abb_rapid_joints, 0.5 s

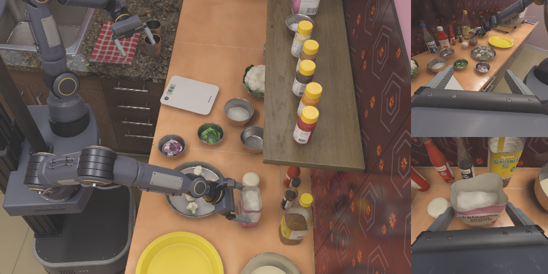R joints 10 42 1 83 105 -7 54, 709 -301 100, 77 -1 -64, -2 -100 0, 110. L joints 34 -4 -8 112 52 86 56, 361 270 287, 43 -84 -32, -89 -45 -4, 110. Torso joints 478. Camera 513 -920 1374, 5 58 -81, 100 -7 2
T_ROB_R: MoveAbsJ [9.7,41.7,1.0,83.0,105.1,-6.8,53.5], vmax, fine, tool0;
T_ROB_R: g_MoveTo 110.0;
T_ROB_L: MoveAbsJ [33.8,-3.7,-8.3,112.0,52.2,86.4,56.1], vmax, fine, tool0;
T_ROB_L: g_MoveTo 110.0;
Set_torso [478.2];

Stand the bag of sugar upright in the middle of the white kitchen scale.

T_ROB_R: MoveAbsJ [11.6,46.3,3.7,77.7,105.9,-7.9,50.9], vmax, fine, tool0;
T_ROB_L: MoveAbsJ [33.8,-3.7,-8.3,112.0,52.2,86.5,56.1], vmax, fine, tool0;
